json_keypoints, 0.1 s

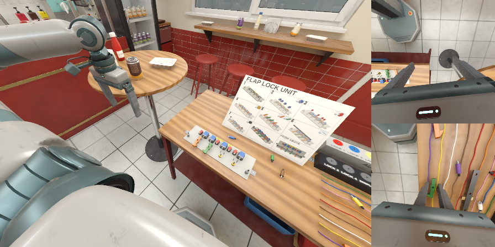R 320 -628 13, 0 0 -100, 97 -26 0, 30. L 348 448 231, 0 0 -100, 0 100 0, 128. Base. Camera 121 37 573, 59 32 -74, 48 -88 0
{"right": {"points": [319.5, -628.4, 133.4, 295.7, -621.7, 13.4, 343.7, -634.7, 13.5]}, "left": {"points": [348.1, 448.3, 350.8, 347.9, 522.2, 230.8, 348.0, 374.2, 230.8]}, "base": [0.0, 0.0, 0.000]}

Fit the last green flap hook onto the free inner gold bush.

{"right": {"points": [318.9, -628.2, 132.8, 309.5, -625.4, 12.7, 328.8, -630.7, 12.8]}, "left": {"points": [348.1, 448.0, 350.9, 347.8, 522.0, 230.9, 348.0, 374.0, 230.9]}, "base": [0.1, 0.0, 0.000]}
